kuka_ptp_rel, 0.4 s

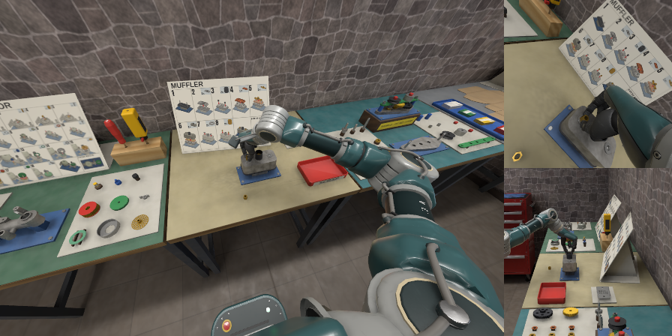R joints 65 52 -63 112 54 -73 42, 560 -133 106, 0 0 -100, 96 27 0, 0, tips 14 36 124, 17 58 126, 6 44 65, -9 41 57, -21 41 52. Torso joints 689. Base. Head -16 49. Camera 129 -26 548, 63 -18 -75, -28 -96 0

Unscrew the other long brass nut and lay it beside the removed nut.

PTP_REL {A1 -0.35, A2 1.65, A3 0.91, A4 -3.15, A5 10.28, A6 6.93, A7 -18.96}
GRIP(0.1)
SET_middle({middle_x 0.0, middle_y 1.0, middle_z 0.0})
SET_ring({ring_x -0.6, ring_y 2.4, ring_z -1.2})
SET_little({little_x -0.3, little_y 1.0, little_z -0.8})
